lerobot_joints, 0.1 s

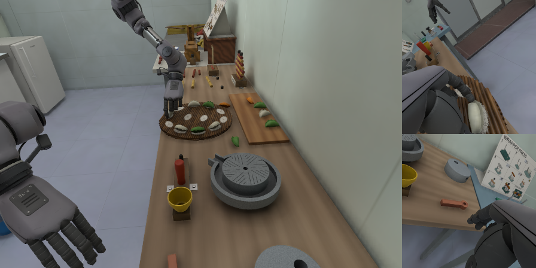R joints -25 5 119 3 -57 3, 342 -291 108, 0 0 -100, 100 0 0, 96, tips 15 -12 123, 26 105 124, 5 106 125, -16 106 122, -40 102 103. L joints -47 38 114 72 -48 -75, 127 314 31, -6 -5 -100, -40 92 -2, 34, tips 15 -12 124, 23 -77 126, 5 -43 69, -11 -41 61, -27 -38 55. Torso joints 589. Base. Camera 677 -385 483, -42 73 -54, 88 47 -4
{"right_j1.pos": -24.6, "right_j2.pos": 5.5, "right_j3.pos": 119.1, "right_j4.pos": 3.1, "right_j5.pos": -57.4, "right_j6.pos": 3.1, "right_grip.pos": 100, "right_thumb_x.pos": 15.0, "right_thumb_y.pos": -12.0, "right_thumb_z.pos": 123.1, "right_index_x.pos": 25.9, "right_index_y.pos": 105.4, "right_index_z.pos": 124.4, "right_middle_x.pos": 5.0, "right_middle_y.pos": 106.3, "right_middle_z.pos": 125.3, "right_ring_x.pos": -16.1, "right_ring_y.pos": 106.2, "right_ring_z.pos": 121.7, "right_little_x.pos": -39.7, "right_little_y.pos": 102.0, "right_little_z.pos": 103.2, "left_j1.pos": -47.5, "left_j2.pos": 38.2, "left_j3.pos": 113.9, "left_j4.pos": 71.6, "left_j5.pos": -47.7, "left_j6.pos": -74.8, "left_grip.pos": 35, "left_thumb_x.pos": 14.5, "left_thumb_y.pos": -11.7, "left_thumb_z.pos": 124.2, "left_index_x.pos": 23.2, "left_index_y.pos": -77.1, "left_index_z.pos": 125.5, "left_middle_x.pos": 5.0, "left_middle_y.pos": -43.5, "left_middle_z.pos": 68.6, "left_ring_x.pos": -11.5, "left_ring_y.pos": -41.0, "left_ring_z.pos": 61.0, "left_little_x.pos": -27.3, "left_little_y.pos": -38.3, "left_little_z.pos": 55.2, "t1.pos": 588.9, "forward.pos": 0.0, "left.pos": 0.0, "turn_left.pos": 0.0}

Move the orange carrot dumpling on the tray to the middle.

{"right_j1.pos": -24.6, "right_j2.pos": 5.4, "right_j3.pos": 119.1, "right_j4.pos": 3.1, "right_j5.pos": -57.4, "right_j6.pos": 3.1, "right_grip.pos": 100, "right_thumb_x.pos": 15.0, "right_thumb_y.pos": -12.0, "right_thumb_z.pos": 123.1, "right_index_x.pos": 25.9, "right_index_y.pos": 105.4, "right_index_z.pos": 124.4, "right_middle_x.pos": 5.0, "right_middle_y.pos": 106.3, "right_middle_z.pos": 125.3, "right_ring_x.pos": -16.1, "right_ring_y.pos": 106.2, "right_ring_z.pos": 121.8, "right_little_x.pos": -39.7, "right_little_y.pos": 102.0, "right_little_z.pos": 103.2, "left_j1.pos": -47.5, "left_j2.pos": 38.2, "left_j3.pos": 114.0, "left_j4.pos": 71.6, "left_j5.pos": -47.7, "left_j6.pos": -74.8, "left_grip.pos": 44, "left_thumb_x.pos": 14.6, "left_thumb_y.pos": -6.7, "left_thumb_z.pos": 124.2, "left_index_x.pos": 24.1, "left_index_y.pos": -84.4, "left_index_z.pos": 125.5, "left_middle_x.pos": 5.0, "left_middle_y.pos": -43.5, "left_middle_z.pos": 72.6, "left_ring_x.pos": -11.5, "left_ring_y.pos": -40.0, "left_ring_z.pos": 64.0, "left_little_x.pos": -27.3, "left_little_y.pos": -37.3, "left_little_z.pos": 58.2, "t1.pos": 588.9, "forward.pos": 0.0, "left.pos": 0.0, "turn_left.pos": 0.0}
